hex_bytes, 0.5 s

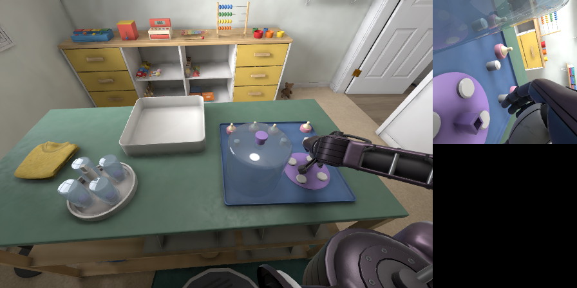R 330 457 364, 49 87 8, -15 0 99, 58, tips 13 4 105, 18 75 106, 3 75 106, -11 75 102, -23 73 92. Base. Head -24 47. Camera 544, 0 73 68, 100 0 0

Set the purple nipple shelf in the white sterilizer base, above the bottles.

86C7F18C881180281849C800800800800800800800800800800800800800800800800800800800800
